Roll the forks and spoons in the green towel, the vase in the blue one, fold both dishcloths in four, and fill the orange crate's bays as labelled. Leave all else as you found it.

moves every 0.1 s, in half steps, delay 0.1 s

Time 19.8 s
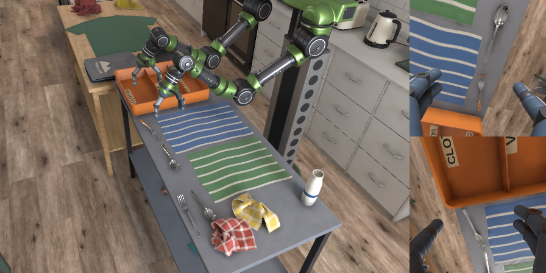C540 R443725603500600500594500533100t500441646i512558647m488558647e521713653 L475722542500600499418500443101t500560645i512441647m488441647e558714575

R509512453500490500500t500511498i500489498m500489498 Lt500488498i500512499m500512499
R509514453499490502500t500511493i500488494m500488494 Lt500488494i500511496m500511496
R509512453499488502500t500512488i500488489m500488489 Lt500487488i500512490m500512490
R509512453499488502500t500513486i500488486m500488486 Lt500487486i500513485m500513485
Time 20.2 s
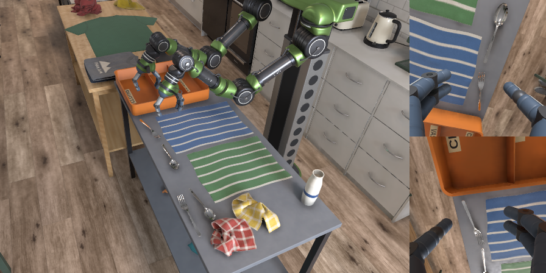C540 R444727595500600500592500539070t500456643i512543645m488543645e522711649 L475722542500600499418500443072t500545643i512456646m488456646e558714575

R509512453500488500500t500512490i500489490m500489490 Lt500488490i500511488m500511488
R510512451498490499500t500511494i500490494m500490494 Lt500489495i500510493m500510493
R509512453498490499500t500500499i500501500m500501500 Lt500498500i500501500m500501500
R507514457500490500500t500510496i500492497m500492497 Lt500494497i500506498m500506498
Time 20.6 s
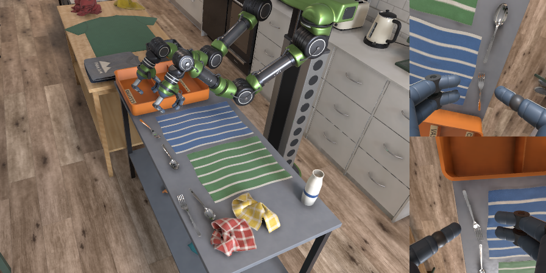C540 R446730586500600500589500546041t500471630i512529631m488529631e522708646 L475722542500600499418500443042t500529630i512470631m488470631e558714575

R507518461500490500500t500502499i500498499m500498499 Lt500496499i500504499m500504499
R506522469499492502500t500510496i500491497m500491497 Lt500493497i500505498m500505498
R504524478499494502500t500500502i500498501m500498501 Lt500487493i500510496m500510496
R505530485t500505499i500496499m500496499 Lt500498500i500502500m500502500
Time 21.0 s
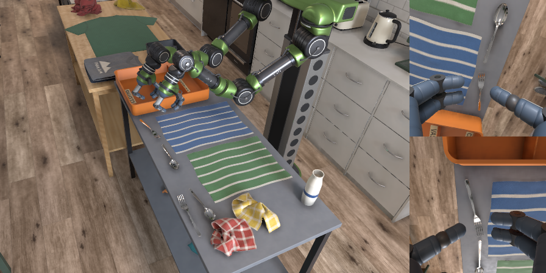C540 R446733579500600500586500551030t500477628i512524630m488524630e523705642 L475722542500600499418500443031t500524629i512475630m488475630e558714575

R503532488500496500500t500497502i500501501m500501501 Lt500493498i500506499m500506499
R502534490498496499500 Lt500507504i500497502m500497502
R502534490498496499500i500501501m500501501
R502534490t500499501
